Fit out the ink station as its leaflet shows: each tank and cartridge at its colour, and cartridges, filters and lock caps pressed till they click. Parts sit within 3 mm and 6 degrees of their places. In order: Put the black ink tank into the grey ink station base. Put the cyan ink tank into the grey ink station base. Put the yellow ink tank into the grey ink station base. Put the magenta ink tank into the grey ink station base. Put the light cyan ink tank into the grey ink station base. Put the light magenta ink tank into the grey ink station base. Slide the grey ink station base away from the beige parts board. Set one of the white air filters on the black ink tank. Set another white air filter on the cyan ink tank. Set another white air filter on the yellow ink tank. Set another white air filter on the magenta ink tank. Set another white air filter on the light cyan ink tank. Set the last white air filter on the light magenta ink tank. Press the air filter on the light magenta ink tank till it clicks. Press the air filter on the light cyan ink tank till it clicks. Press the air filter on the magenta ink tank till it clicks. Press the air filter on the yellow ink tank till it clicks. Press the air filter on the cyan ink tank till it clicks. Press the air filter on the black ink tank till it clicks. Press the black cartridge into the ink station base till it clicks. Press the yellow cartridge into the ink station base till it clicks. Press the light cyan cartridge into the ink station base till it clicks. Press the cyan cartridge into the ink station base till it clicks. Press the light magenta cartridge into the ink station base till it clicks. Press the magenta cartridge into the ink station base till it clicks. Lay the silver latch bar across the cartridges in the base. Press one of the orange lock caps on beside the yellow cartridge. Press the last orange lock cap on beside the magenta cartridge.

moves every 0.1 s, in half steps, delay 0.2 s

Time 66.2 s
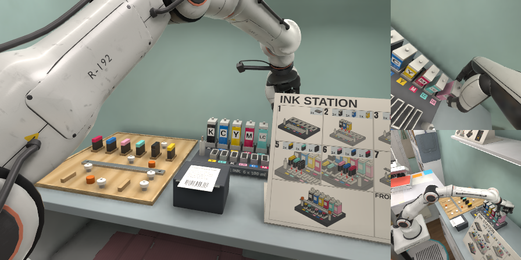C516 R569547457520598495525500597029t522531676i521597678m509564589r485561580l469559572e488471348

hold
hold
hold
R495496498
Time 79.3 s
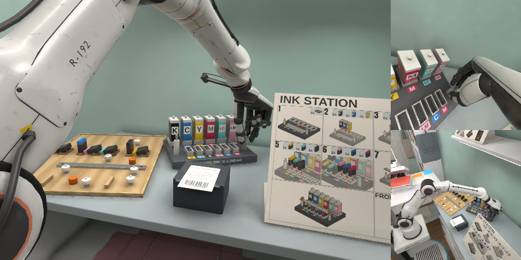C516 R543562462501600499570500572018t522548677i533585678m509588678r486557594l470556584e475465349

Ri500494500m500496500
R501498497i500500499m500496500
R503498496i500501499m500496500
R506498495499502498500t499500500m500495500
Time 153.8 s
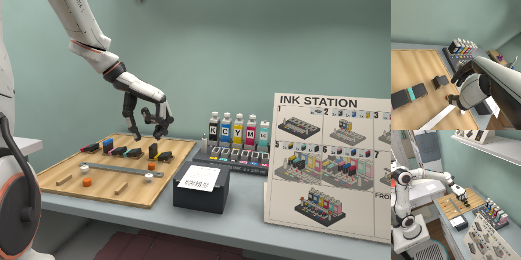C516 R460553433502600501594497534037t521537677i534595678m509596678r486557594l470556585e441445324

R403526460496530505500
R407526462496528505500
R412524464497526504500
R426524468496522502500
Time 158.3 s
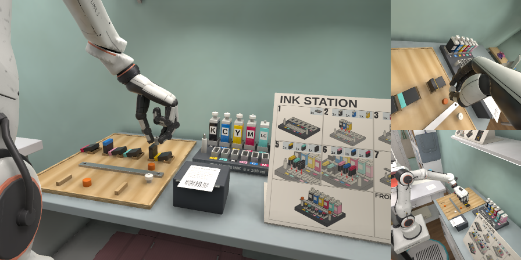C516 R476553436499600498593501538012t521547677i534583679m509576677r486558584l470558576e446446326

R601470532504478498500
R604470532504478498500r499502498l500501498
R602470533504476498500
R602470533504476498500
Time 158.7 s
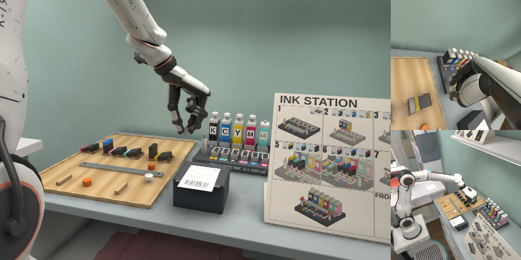C516 R498547443500600498584501554012t521547677i534583679m509576677r486558581l469559573e453447328

R605468534504476498500t502509497i498492497m500498499r500502499
R604468532502476499500
R604468532504476498500
R602470533504476500500
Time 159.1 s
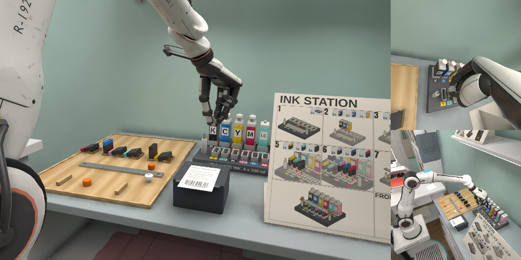C516 R520541451500600498573501569012t521547676i534583678m509576677r486561579l469560572e462451335

R599472532504478500500
R602476533504478498500
R598484533504478498500
R581504526503480501500
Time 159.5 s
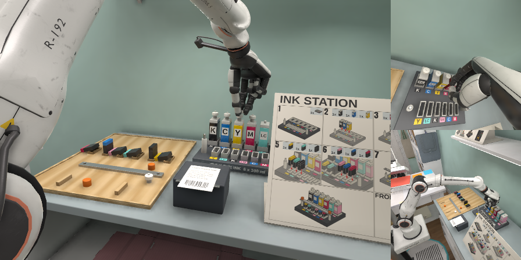C516 R539535457500600498561501579012t521547676i534583678m509576677r486561579l469560572e471457341

R562520520503486501500
R541524515504490498500
R520520508
R505510502
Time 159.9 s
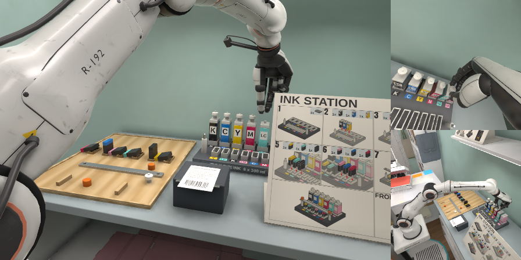C516 R559537464500600498548502588012t521546676i534583678m509576677r486561579l469560572e486472351

R500504500t502508498i499493498m500499500
Rt502507499i499494499m500500501
Ri499494498r499500500l501500501
Rm500499500
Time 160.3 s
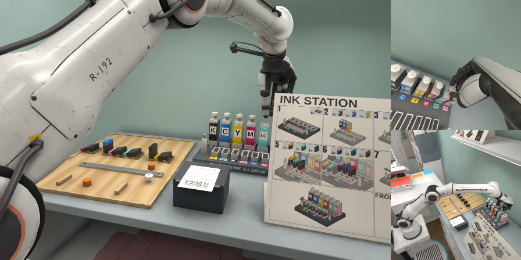C516 R561539464501600499547500588012t521546676i534583678m509576677r486561579l469560572e486473351

hold
hold
hold
hold
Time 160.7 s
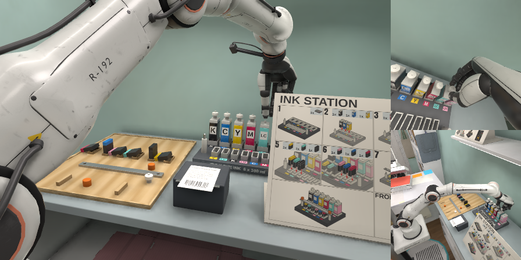C516 R561539464501600500547500588012t521546677i534583678m509576678r485561580l469560572e486473351

R496496500
hold
hold
hold
R501502497502500499500
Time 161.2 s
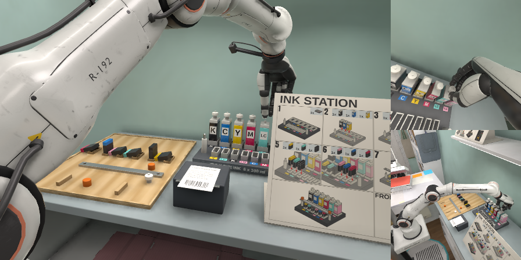C516 R560539465501600500547500588012t521546677i534583678m509576678r485561580l469560572e486473351

R503506496504500498500
R503510496
R501510497502500499500
R499508498
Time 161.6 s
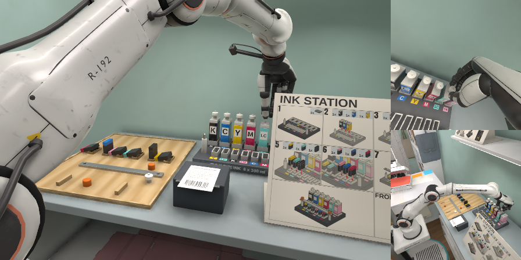C516 R561540465502600501547498588012t521546677i534583678m509576678r485561580l469560572e486472350

R497504499
R497502499
hold
hold
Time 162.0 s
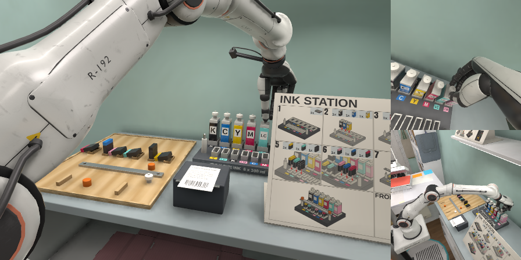C516 R561542465502600501547498588012t521546677i534583678m509576678r485561580l469560572e486472350

hold
R499500498t501503499i499497499
Rt500499500i500499500m500499500l500500501
R499500498i500501500m500501500l500500501
R496494497t500499500i500502500m500502500l501500500
R489474492500502500500t500498500i500503500m500504500l501500500
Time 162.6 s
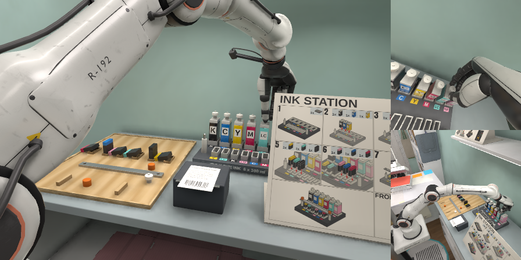C516 R561542465502600501547498588014t521545677i535583679m509576678r485561580l469560573e486472350

R479452486500508500500t500497500i500503500m500504500
R457450473500516500500t500493500i500508500m500513500r501497504l501498503
R437470460500524500500t501491500i499510500m500516500r501496505l500499505
R422492452500530500500t501495500r500498509l500498506
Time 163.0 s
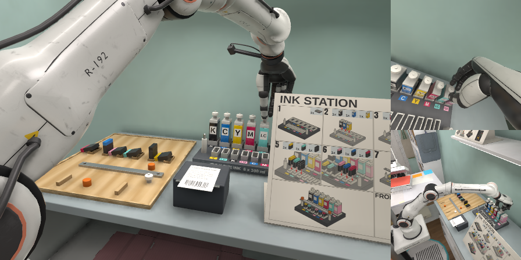C516 R558536463502600502551498586020t520542677i535587679m509581678r485561580l469560573e481466346

R417510448497534499500t501499500l500499503
R416522446496534500500r500500504l502497505
R417524448496534500500r500500503l502498504
R415526447496534502500r500500503l501498504
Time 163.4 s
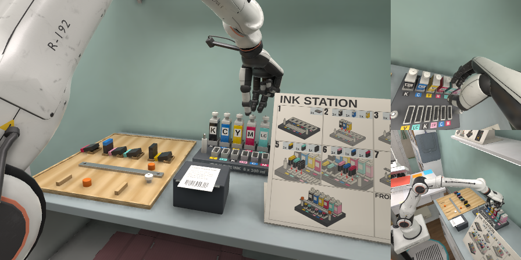C516 R544535454502600502567497574038t521536677i534596679m509595678r486558588l469557579e470455338

R411528444496536502500r500500503l500500503
R410530442496536500500r500500503
R407530442496536500500r500499502
R407532440496538502500
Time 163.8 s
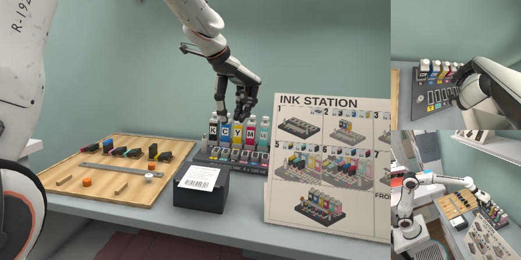C516 R525541442502600502584498554038t521537677i534596679m509596678r486558592l470555583e459448329

R409530441496538502500
R407530440495538503500
R407530442495536503500
R409532441496536502500
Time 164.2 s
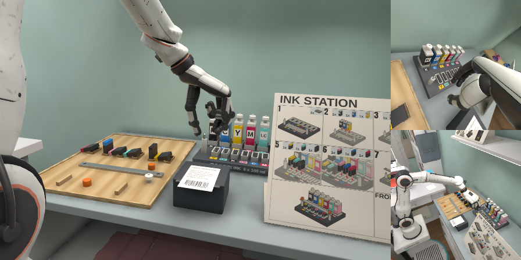C516 R503548429502600501597498524038t521537677i534596679m509596678r486557594l470555584e450445321

R410534442497536504500
R414536445496536505500
R419538447496534505500
R432540454497528504500
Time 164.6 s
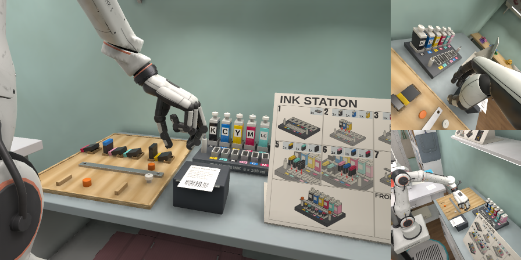C516 R483555416502600501600498497038t521537677i534596679m509596678r486557594l470555584e445444320

R446540465497522504500
R466534477497514504500
R483524488496508502500
R494514492
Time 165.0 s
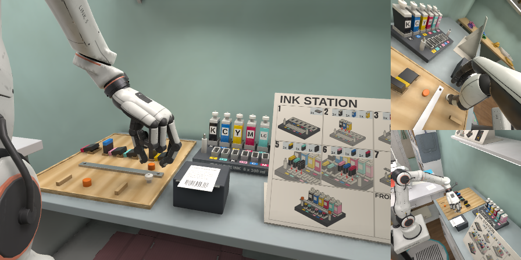C516 R470563408501600501598499479038t521537677i534596679m509596678r486557594l470555584e443445323

hold
hold
hold
hold
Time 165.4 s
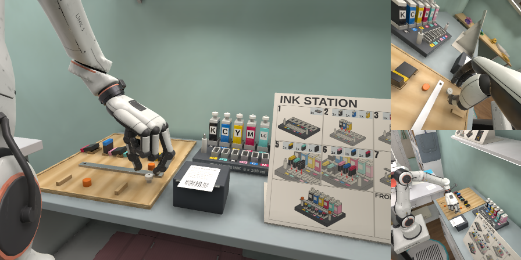C516 R468566407501600499597499475038t521537677i534596679m509596678r486557594l470555584e442446325

hold
hold
R502500499
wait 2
R502498499
hold
R501502497t500504500i500495500m500498501
R498514496t500506499i500493499m500496500
R498524496t500506500i500493500m500495500
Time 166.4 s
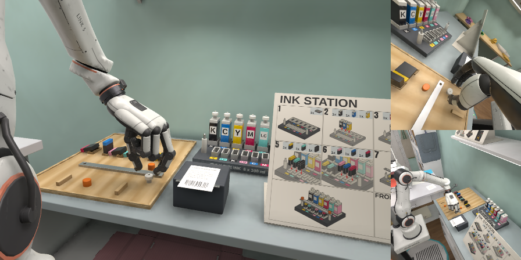C516 R468566407500600499597499475038t521537677i534596679m509596678r486557594l470555584e442446325

R498528496t500505500i500494500m500494500
R501524497i500495500m500495500
R501512497t500504500i500494500m500495500
Rt500504500i500494500m500494500
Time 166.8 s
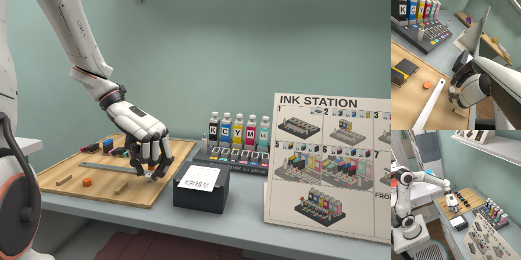C516 R468571407500600499597499475025t522543677i534588678m509590678r486557594l470555584e442447327

R501498497501500502500t500505500i500497500m500495500
Rt500499500i500500499m500495500
Rm500494500
R503496501t500499499
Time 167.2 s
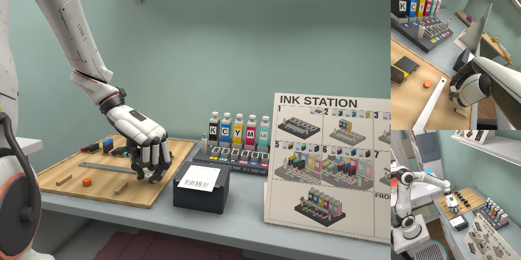C516 R468573406500600499597500475016t521546677i534584679m509583678r486557594l470555584e442447328

R506478504m500494500
R514458506500496500500t500506499i499499500m500499499
R535444516500488500500t501509498i499497499m500499498r500501497l501501497
R557442527500484500500r500500496l501501496
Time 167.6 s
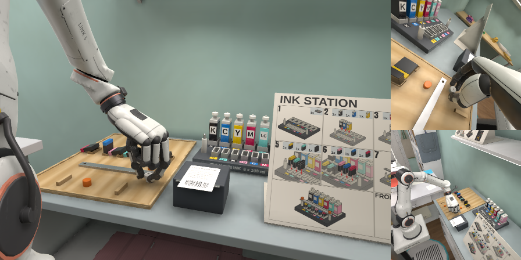C516 R468570407500600499597500476015t521544677i534584678m509577679r486557594l470555584e442446326

R571446538500480500500m500498498r500500496
R579452541500474500500t500507499i499496499m500497499r500500496l501501496
R585460544502472499500i499495499m500496499r500500496
R591466546501472497500t500509498r500501496l501501497
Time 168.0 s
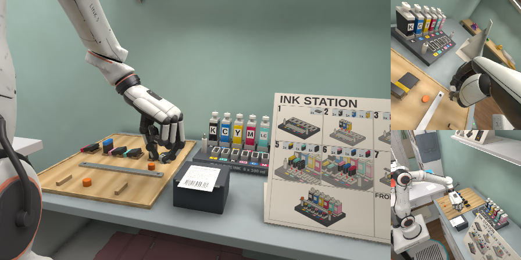C516 R481558414499600498599501489013t521547676i534585678m509579677r486557590l470556581e446445322

R591472546501472497500t501510497i499494498m500496498r500501496l500501497
R592472548504472498500r500501496l500501497
R591472546504472498500r500501496l500501497
R593472547504470498500r499501496l500501497
